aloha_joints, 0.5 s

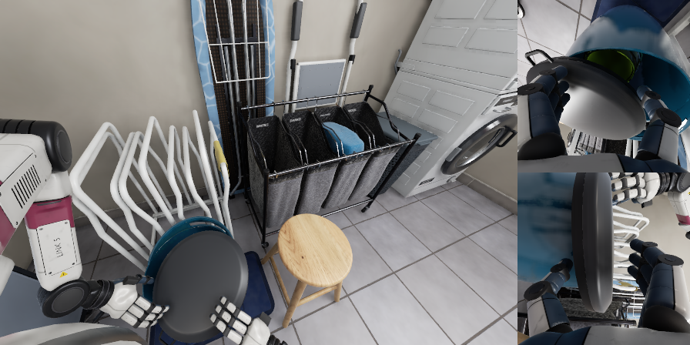R joints 74 10 58 71 -121 44 -31, 395 175 460, 12 99 0, -21 3 98, 87, tips 0 -58 144, 23 47 148, 0 47 149, -23 46 149. L joints 129 55 -18 120 115 -49 65, 325 398 467, 32 -30 -90, 41 90 -15, 105, tips 0 62 145, 23 -60 147, 0 -61 146, -23 -62 147. Torso joints 8. Camera 343 36 1129, 67 32 -67, 43 -90 0
[2.248, 0.954, -0.309, 2.101, 2.000, -0.850, 1.141, 0.83, 0.000, 0.062, 0.145, 0.023, -0.060, 0.147, 0.000, -0.061, 0.146, -0.023, -0.062, 0.147, 1.285, 0.175, 1.020, 1.233, -2.115, 0.773, -0.534, 0.69, 0.000, -0.058, 0.144, 0.023, 0.047, 0.148, 0.000, 0.047, 0.149, -0.023, 0.046, 0.149, 0.008]

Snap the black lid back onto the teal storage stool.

[2.248, 0.954, -0.309, 2.101, 2.002, -0.851, 1.139, 0.83, 0.000, 0.062, 0.145, 0.023, -0.060, 0.146, 0.000, -0.060, 0.147, -0.023, -0.062, 0.147, 1.286, 0.177, 1.021, 1.238, -2.111, 0.765, -0.537, 0.83, 0.000, -0.062, 0.145, 0.023, 0.062, 0.147, 0.000, 0.060, 0.146, -0.023, 0.061, 0.147, 0.008]
